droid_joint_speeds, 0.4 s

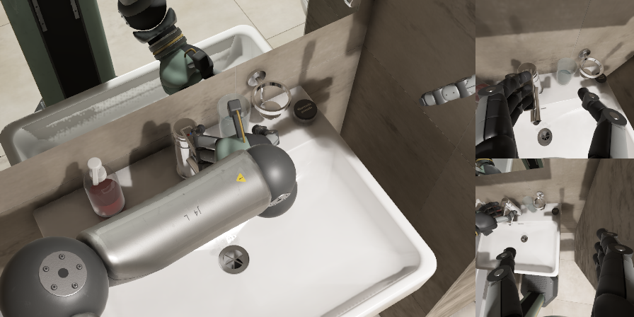R joints 21 110 8 130 -66 17 -135, 473 -373 357, 57 16 -81, 11 -99 -11, 126, tips 0 -75 145, 23 74 147, 0 74 147, -23 74 147. L joints 104 5 -110 95 -57 -38 -108, 655 -94 173, 76 -19 -62, -25 -97 -2, 76, tips 0 48 145, 23 -46 147, 0 -46 147, -23 -46 147. Torso joints 757. Camera 155 187 1048, 45 -26 -85, -50 -87 0

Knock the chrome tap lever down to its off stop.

[0.00, 0.00, 0.00, 0.00, 0.00, 0.00, 0.00, 0.00, 0.000, 0.000, 0.000, 0.000, 0.000, 0.000, 0.000, 0.000, 0.000, 0.000, 0.000, 0.000, 0.01, -0.04, -0.01, -0.02, 0.01, -0.05, -0.02, 0.39, 0.000, 0.000, 0.000, 0.000, 0.000, 0.000, 0.000, 0.000, 0.000, 0.000, 0.000, 0.000, 0.000]
